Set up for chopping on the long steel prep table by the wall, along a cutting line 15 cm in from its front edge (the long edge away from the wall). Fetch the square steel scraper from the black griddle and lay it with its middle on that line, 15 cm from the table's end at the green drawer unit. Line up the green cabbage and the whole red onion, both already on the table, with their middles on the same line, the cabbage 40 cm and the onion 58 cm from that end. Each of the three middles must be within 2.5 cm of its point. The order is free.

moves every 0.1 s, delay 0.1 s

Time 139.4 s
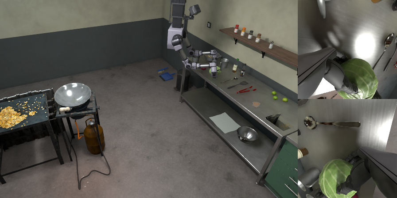C536 R723850887528512595517597483077t515499625i524591627m505591625r485592621l463592608e626816874 L730851917477513404477403492083t515499625i525403626m505399625r485406621l462407608e652817972

R500503509t500507501 L497499491
R500502507
R500502507 L497499490
R501501507t500508501i500500501
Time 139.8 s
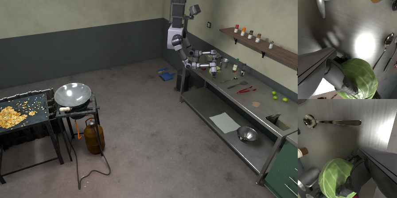C536 R723851888528512595517597483085t515495624i525594625m505596625r485592621l463591608e626816874 L730851917477514404476403492085t515500625i525402626m505398624r485405621l462407608e652817972

R501501507t500507501i500501500m500501500 L496500490
R501501508t500508501 L496500489
Rt500512502i500498500m500499500
L496499489
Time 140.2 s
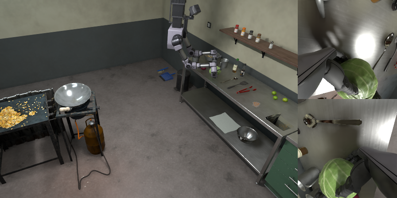C536 R723851888528512595517597483088t515493623i525596625m505597625r485593621l463591608e626816875 L730851916477514404476403491086t515501625i525402626m505398624r485405621l462407608e652817972

R501501508 L496499489
Rm500498501
Rt501512502
L496500489
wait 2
Rt500512502 L496499490
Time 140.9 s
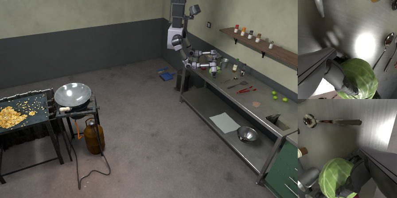C536 R723851888528512595517597482088t515493623i525595625m505597625r485593621l463591608e626816875 L730851916477514404476403491087t515501625i525402625m505398624r485405621l462407608e652817971

R501497509 L496495489
R501492509 L496491489
R501485508 L496483489
R503477508t501509501i500496501m500495500 L498475490r500503501
R504470508 L499468489
